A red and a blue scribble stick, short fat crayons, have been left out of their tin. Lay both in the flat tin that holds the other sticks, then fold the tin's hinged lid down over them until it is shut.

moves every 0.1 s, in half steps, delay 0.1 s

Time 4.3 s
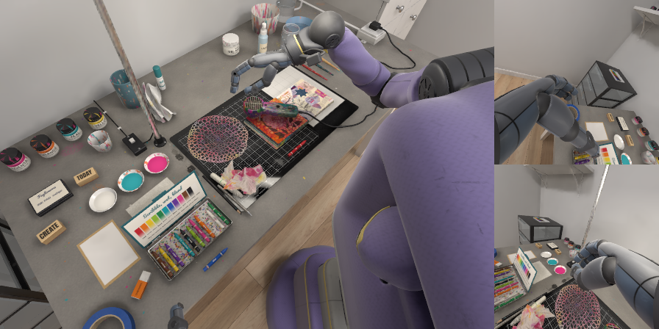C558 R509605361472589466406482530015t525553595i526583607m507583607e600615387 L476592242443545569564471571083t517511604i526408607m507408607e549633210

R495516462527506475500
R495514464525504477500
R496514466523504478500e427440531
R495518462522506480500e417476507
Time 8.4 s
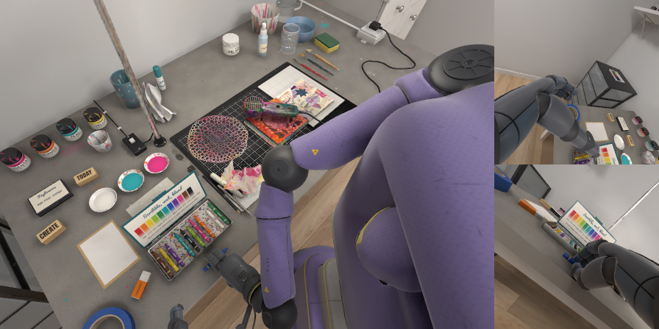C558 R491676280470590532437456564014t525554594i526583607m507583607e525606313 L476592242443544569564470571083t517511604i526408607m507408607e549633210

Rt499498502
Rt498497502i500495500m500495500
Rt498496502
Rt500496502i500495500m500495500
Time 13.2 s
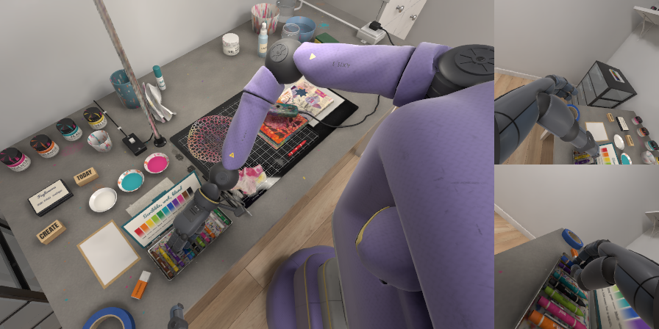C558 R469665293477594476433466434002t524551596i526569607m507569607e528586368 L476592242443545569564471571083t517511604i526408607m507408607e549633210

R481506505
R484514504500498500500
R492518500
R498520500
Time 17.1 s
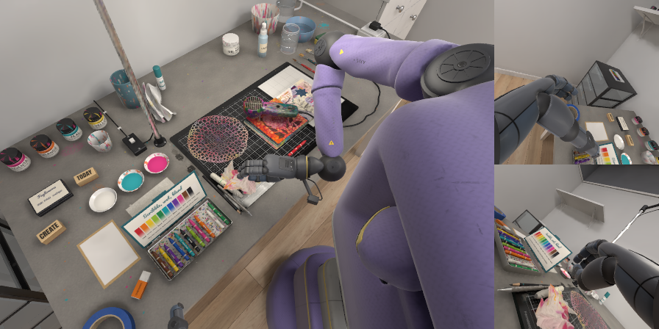C558 R516651336433573512428432510013t523553595i526582607m507582607e564597393 L476592242443545569564471571083t517511604i526408607m507408607e549633210

R581506566488536495500e561504520
R580508564489536490500e558498516
R577510561491536490500e549494514
R572510558493536487500e536490512
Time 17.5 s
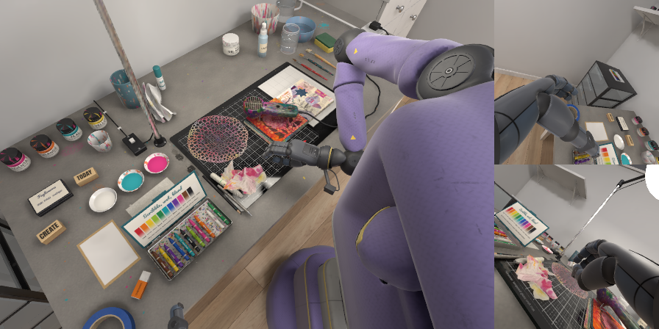C558 R535654352443579524430439537013t523553595i526582607m507582607e577597397 L476592242443545569564471571083t517511604i526408607m507408607e549633210

R570512557492534485500e527486510
R568514555494534485500
R565514554497534486500
R557512545499530488500
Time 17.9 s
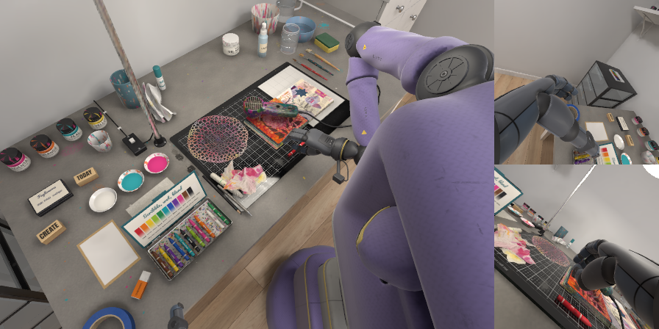C558 R548657363457585532435447555013t523553595i526582607m507582607e582594399 L476592242443545569564471571083t517511604i526408607m507408607e549633210

R546510536499526490500
R528506520500516494500
R510500508e511498501
hold
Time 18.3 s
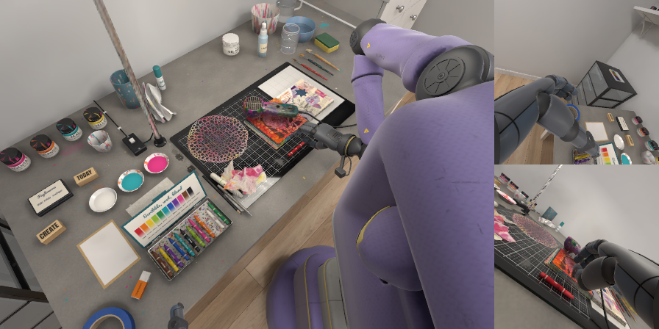C558 R554659368466587536440450562013t523553595i526582607m507582607e585593400 L476592242443545569564471571083t517511604i526408607m507408607e549633210

hold
R501498498500500500500
hold
R501504498500500498500
R499534496495500495500
R497564495490500492500
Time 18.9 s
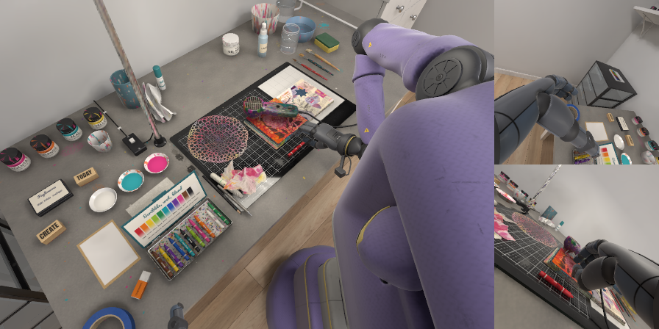C558 R554660368467587536439451563013t523553595i526582607m507582607e585594399 L476592242443545569564471571083t517511604i526408607m507408607e549633210

R497560495492500492500
R497538495
R499524496
R501518498
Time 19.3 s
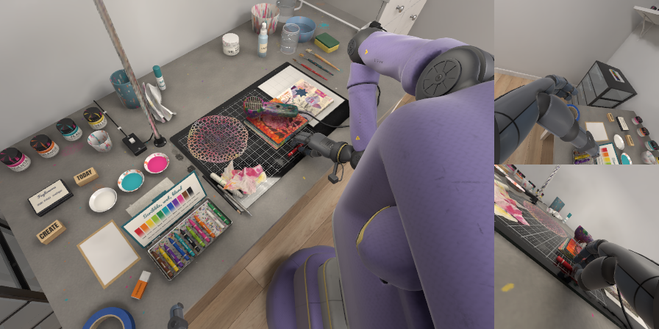C558 R553672367470590532438457565013t523553595i526582607m507582607e584599397 L476592242443545569564471571083t517511604i526408607m507408607e549633210

hold
R501500498
hold
Rt499499502
Rt498498502i500495500m500495500
hold
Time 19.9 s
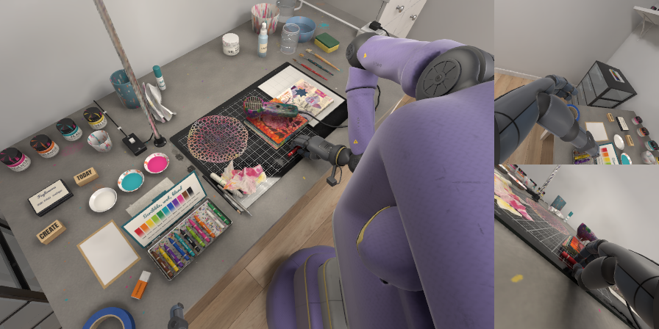C558 R553674367470590532438457565012t523554594i526582607m507582607e583600397 L476592242443545569564471571083t517511604i526408607m507408607e549633210

Rt498496502i500495500m500495500
Ri500495500m500495500
Ri500495500m500495500
Rt499496502i500495500m500495500
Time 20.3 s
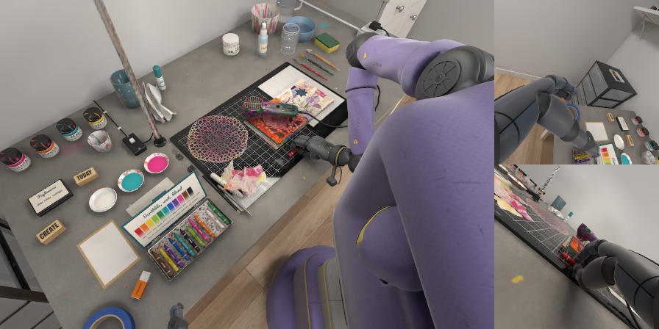C558 R553674367470590532438456565007t522554594i526576607m507576607e583600397 L476592242443545569564471571083t517511604i526408607m507408607e549633210

Ri500495500m500495500
Ri500495500m500495500
Rt499498502
Rt499499502i500495500m500495500
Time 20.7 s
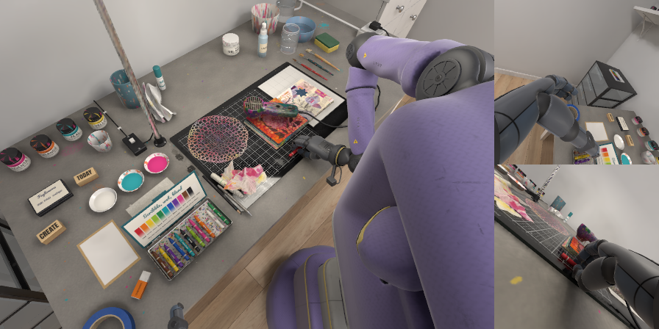C558 R553673367470590532438456565005t522552595i526573607m507573607e583600397 L476592242443545569564471571083t517511604i526408607m507408607e549633210

Rt500501501
Rt500502500
hold
Rt499501499
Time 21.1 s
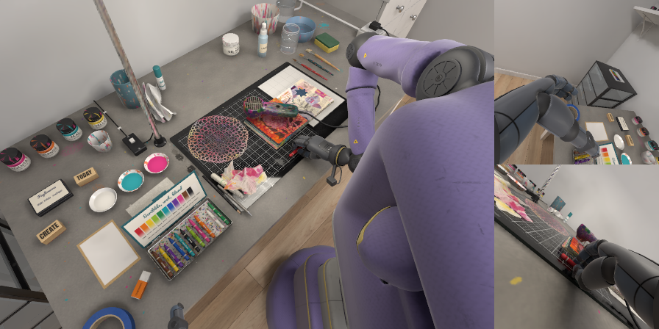C558 R553673367470590532438456565003t522553596i526572607m507572607e583600397 L476592242443545569564471571083t517511604i526408607m507408607e549633210

R504500499
R504494499t499500499
R501484498500498500500
R499468496501492504500t499500499
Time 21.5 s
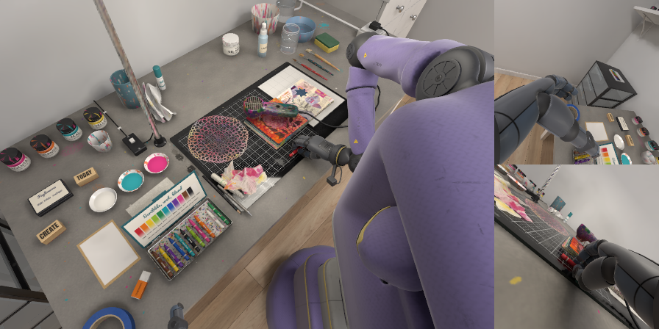C558 R553673367470590532437456565003t521553596i526571607m507571607e584599397 L476592242443545569564471571083t517511604i526408607m507408607e549633210

R497456495502484508500
R491448490503476512500t499502498i500497499m500497499
R484444485504470516500t499504498
R476446479504468517500t499503499i500496500m500496500
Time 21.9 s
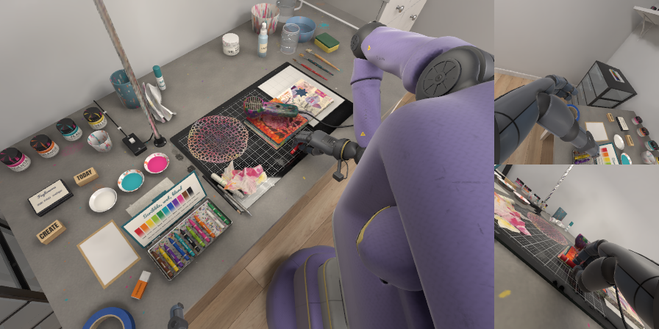C558 R551663366460587528432451555003t520552595i526570607m507570607e586591400 L476592242443545569564471571083t517511604i526408607m507408607e549633210

R470454472506468517500
R463466466508470516500
R457474461508470515500
R450484459510468514500
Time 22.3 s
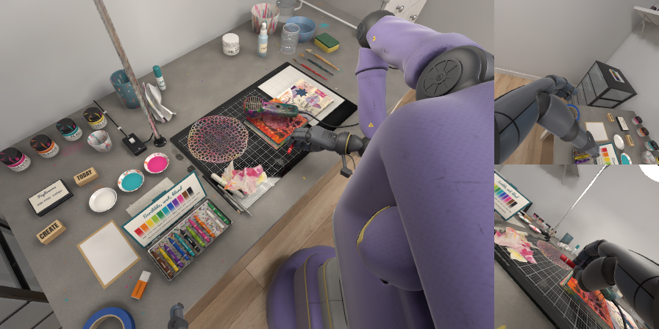C558 R543655360444580522428440536002t520552596i526569608m507569608e586589401 L476592242443545569564471571083t517511604i526408607m507408607e549633210

R447490456511468512500e478508495
R445494452513468509500e474510494
R440496451514466507500e476508496
R440498451513466503500e476504496
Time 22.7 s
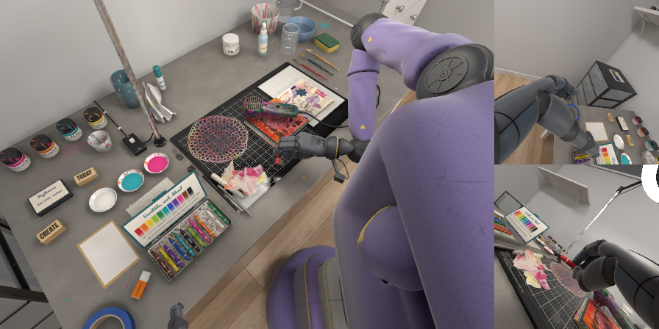C558 R531653350434574514427433513002t520552596i526569608m507569608e582591400 L476592242443545569564471571083t517511604i526408607m507408607e549633210

R440498451512468499500
R440496451513468493500
R440496451512468491500
R443496453509468487500
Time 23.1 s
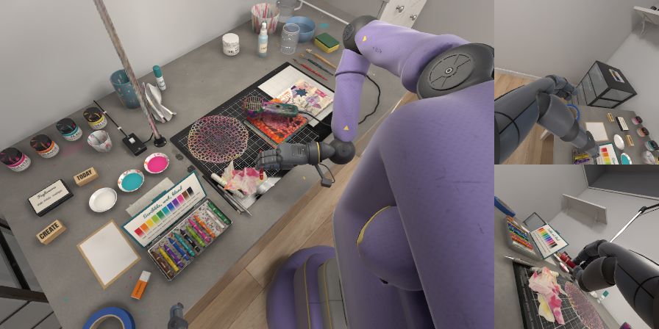C558 R518653340434575505425435488002t520552596i526569608m507569608e577590399 L476592242443545569564471571083t517511604i526408607m507408607e549633210

R445498454509468485500
R447500456506468484500
R448504457506470482500
R451506461505470480500
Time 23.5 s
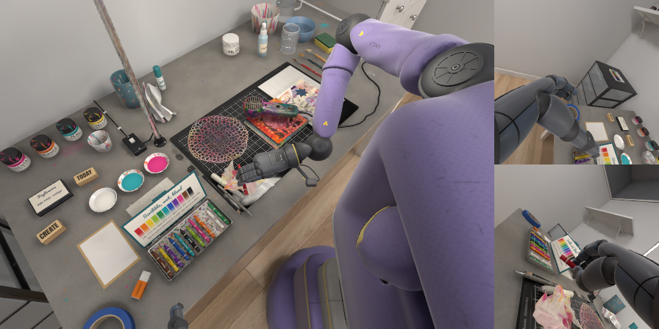C558 R506654330443582495424444467002t520552596i526569608m507569608e570589398 L476592242443545569564471571083t517511604i526408607m507408607e549633210

R453508462503470481500
R455512462501470479500
R458516463499470480500e443492479
R460518465499470480500
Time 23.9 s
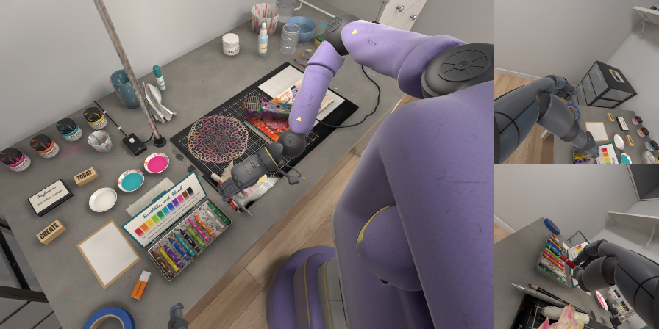C558 R494658321460590484427458447002t520552596i526569608m507569608e561588395 L476592242443545569564471571083t517511604i526408607m507408607e549633210

R461520467499472482500
R468516471498476484500
R476512479497482488500
R487506489499490494500
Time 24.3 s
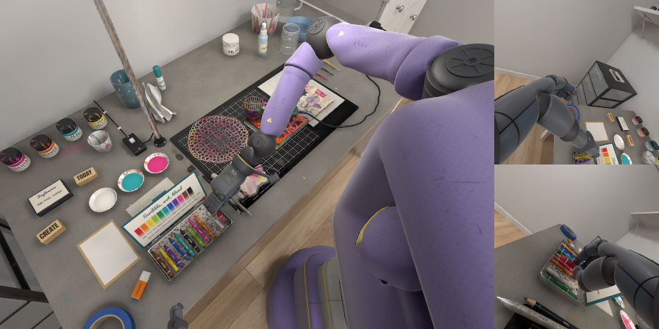C558 R488662316474594477432465435002t520552596i526569608m507569608e550587389 L476592242443545569564471571083t517511604i526408607m507408607e549633210

R497502495500496498500
hold
hold
hold
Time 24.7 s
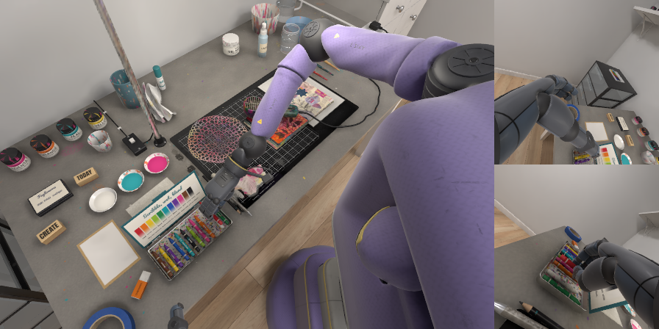C558 R486663315476594476434466433002t520552596i526569608m507569608e549587389 L476592242443545569564471571083t517511604i526408607m507408607e549633210

R496508493
R490518486
R493524487
R499522494
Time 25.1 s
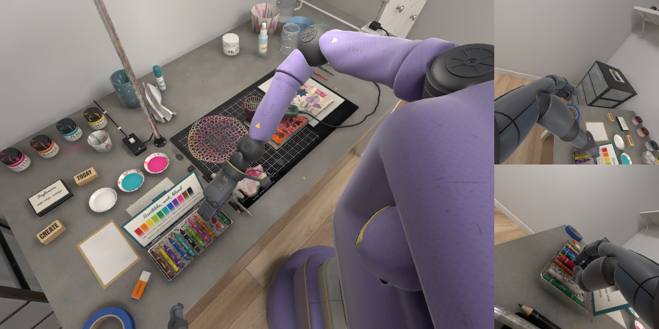C558 R485666313476594476434466433002t520552596i526569608m507569608e548591386 L476592242443545569564470571083t517511604i526408607m507408607e549633210

R501520498500500500500
R501518498
R503510497
R502502500
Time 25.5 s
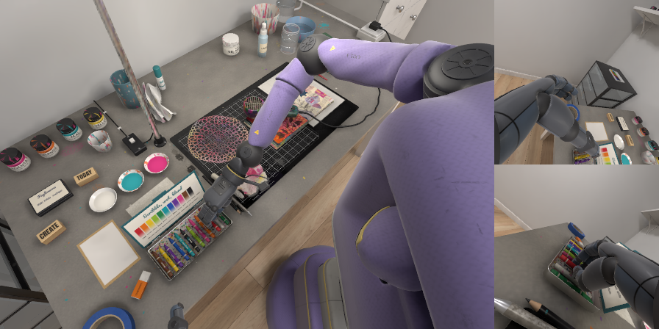C558 R485671313476594476434466433002t520552596i526569608m507569608e549595385 L476592242443545569564471571083t517511604i526408607m507408607e549633210

hold
hold
Rt501502498i500505500m500505500
Rt501503498
Rt501504498i500505500m500505500
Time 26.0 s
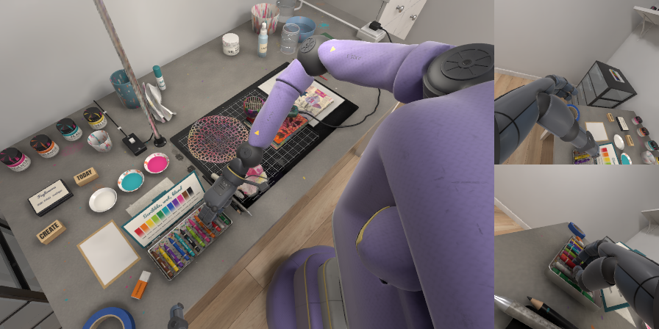C558 R485671313476594476434466433004t521553595i526573608m507573608e549595385 L476592242443545569564471571083t517511604i526408607m507408607e549633210

Ri500505500m500505500
Rt500500501
Ri500503499m500503499
Rt499498501i500502499m500502499
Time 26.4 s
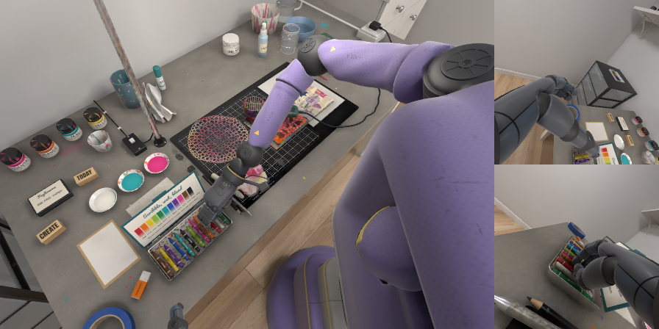C558 R485671313476594476434466433007t521555595i526577608m507577608e549595385 L476592242443545569564471571083t517511604i526408607m507408607e549633210

hold
hold
R501474498
R501452498
R502440500
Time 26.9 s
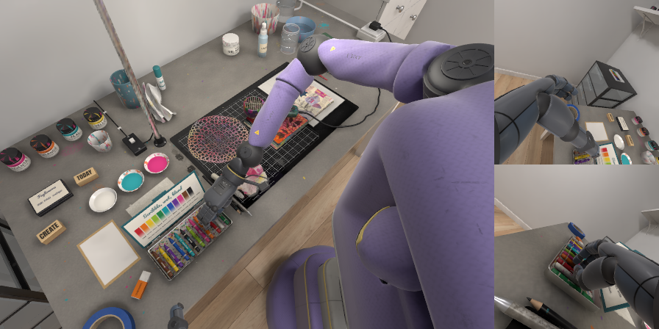C558 R485667313476594476434466433010t520554595i526579607m507579607e548591386 L476592242443545569564471571083t517511604i526408607m507408607e549633210

R502442500
R502460500
hold
hold
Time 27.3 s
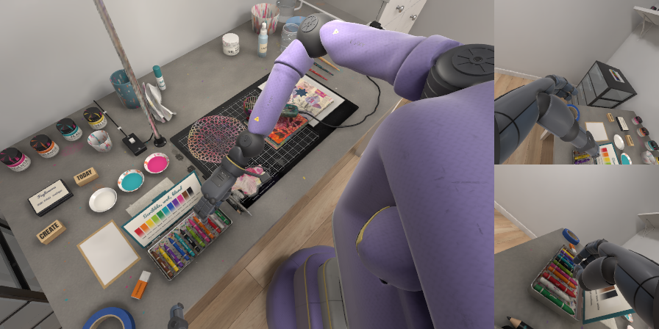C558 R485658313476594476434466433010t520554595i526579607m507579607e547583388 L476592242443545569564471571083t517511604i526408607m507408607e549633210

hold
hold
R500474498499502502500t498484507i500493500m500493500
R493452498497502505500t497448511i500504500m500504500
R480440495494504508500t498445510i500514500m500514500
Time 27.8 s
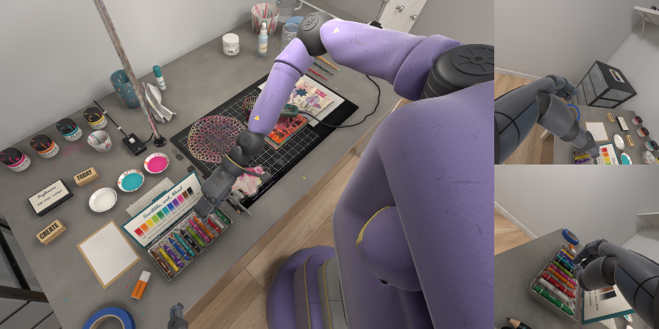C558 R484655313475594475433465434014t519547599i526576607m507576607e547581389 L476592242443545569564471571083t517511604i526408607m507408607e549633210

R468438487492506510500t499453503
R457440484492506510500t499473497i500511499m500511499
R450446484492506510500t499486497e478488487
R446448483493506512500
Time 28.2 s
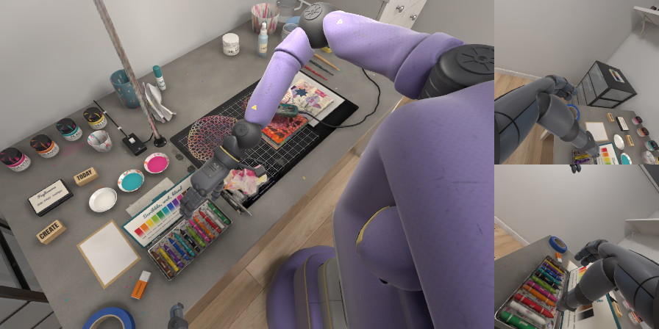C558 R475641310467590471434456440083t517492605i526592607m507592607e545578388 L476592242443545569564471571083t517511604i526408607m507408607e549633210

R448448482493506512500
R449448484490506511500
R448450490490504511500
R443458502490504511500
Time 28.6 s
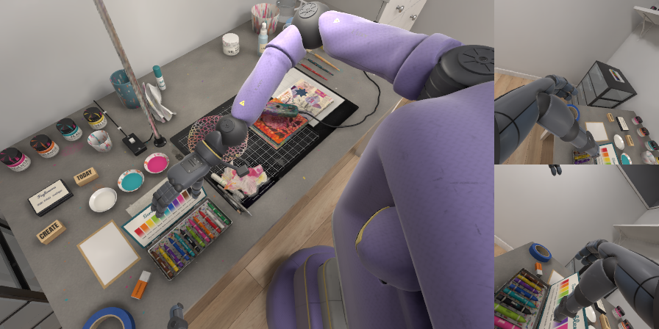C558 R463631307458585467436447445083t517489604i526592606m507592606e541578385 L476592242443545569564471571083t517511604i526408607m507408607e549633210

R440466515490506511500
R444480533490506511500
R451492543491506513500
R463518540490506511500
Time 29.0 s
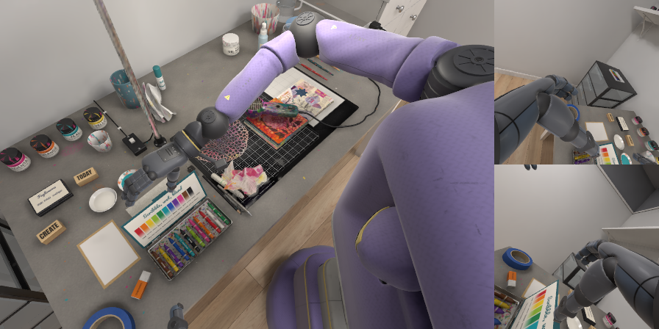C558 R451626312451579463438439451083t517489604i526592606m507592606e542586384 L476592242443545569564470571083t517511604i526408607m507408607e549633210

R475540531490504511500
R492554518492504510500
R507554504492506510500
R519534487
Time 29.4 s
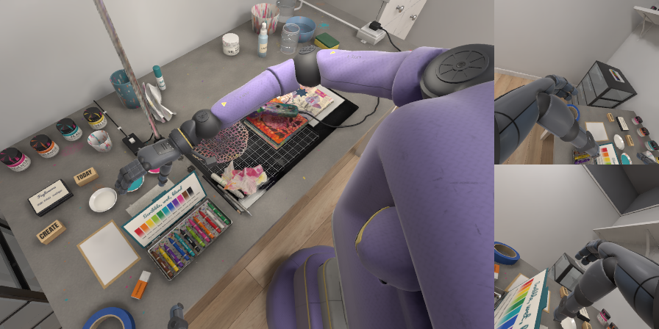C558 R447636318445573460441432457083t517489604i526592606m507592606e549607378 L476592242443545569564471571083t517511604i526408607m507408607e549633210

R529510474497502503500
R532490465
R539488459
R546490453
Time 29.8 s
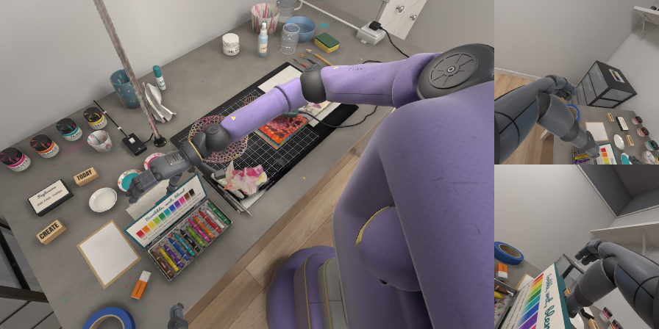C558 R452638312442571459442429459083t517489604i526592606m507592606e552610379 L476592242443545569564471571083t517511604i526408607m507408607e549633210

R551498450
R555508447
R556522445
R551536448
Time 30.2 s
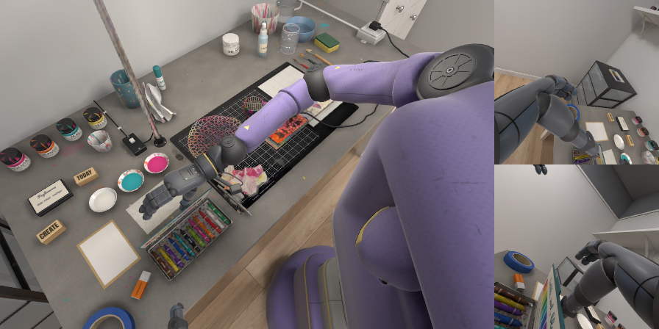C558 R463639302443571459442429459083t517489604i526592606m507592606e556613378 L476592242443545569564471571083t517511604i526408607m507408607e549633210

R545546456
R537552466
R527552475
R518546483
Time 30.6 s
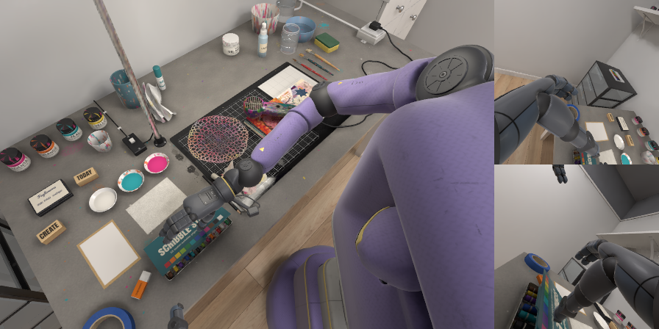C558 R472650293443571459442429459083t517489604i526592606m507592606e563624371 L476592242443545569564471571083t517511604i526408607m507408607e549633210

R512538491
R507528494
R503522497
R502512500
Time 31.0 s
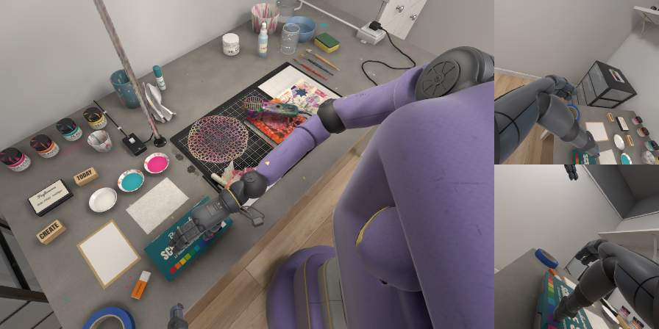C558 R473657291442571459442429459083t517489604i526592606m507592606e567629366 L476592242443545569564471571083t517511604i526408607m507408607e549633210

hold
hold
Rt500497499
R500504498
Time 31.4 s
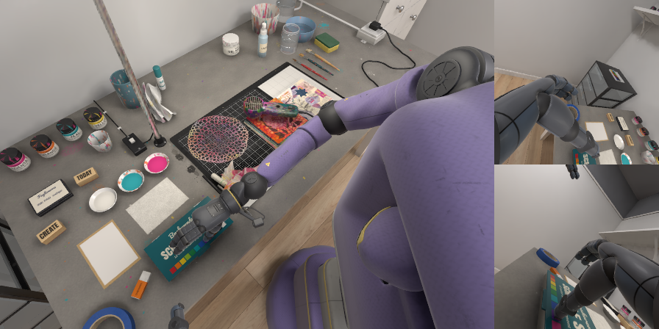C558 R474658291443571459442430459083t517491605i526592606m507592606e566629367 L477592242443545569564471571083t517511604i526408607m507408607e549633210

R501486498
R504462499t500495498
R517434502t500497499
R540422511t501500500e489442561
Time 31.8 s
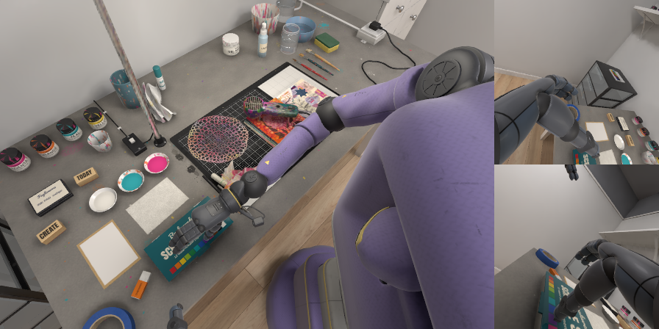C558 R475651292443571459442430459083t517487603i526592606m507592606e564624372 L476593242443545569564470571083t517511604i526408607m507408607e549633210

R558422516t500502500e502440565
R565428519t500501500e515446558
R557444514e519460543
R544460510e516472529
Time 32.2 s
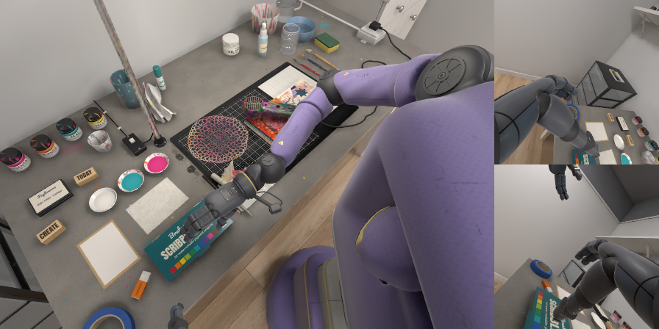C558 R486638295442571459442429459083t517489604i526592606m507592606e566612384 L476592242443545569564471571083t517511604i526408607m507408607e549633210

R526478506502500500500e510484516
Re503494505
R502496500500500500500
hold
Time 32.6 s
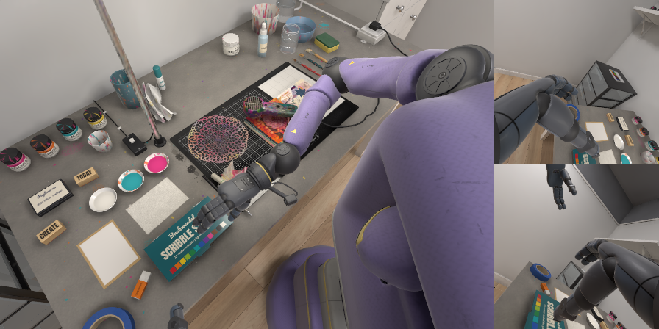C558 R490634296443571460442430459083t517489604i526592606m507592606e568610387 L476592242443545569564471571083t517511604i526408607m507408607e549633210

hold
hold
hold
hold
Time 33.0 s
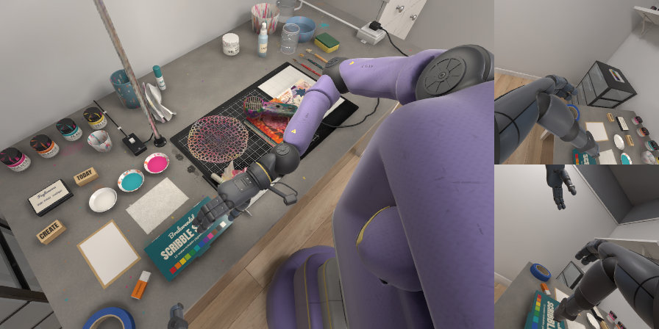C558 R490634296443571459442430459083t517489604i526592606m507592606e568610387 L476592242443545569564471571083t517511604i526408607m507408607e549633210

hold
hold
hold
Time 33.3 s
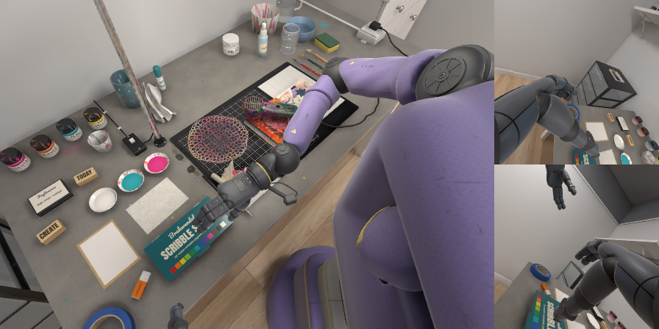C558 R490634296443571459442430459083t517489604i526592606m507592606e568610387 L476592242443545569564471571083t517511604i526408607m507408607e549633210

hold
hold
hold
hold
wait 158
done
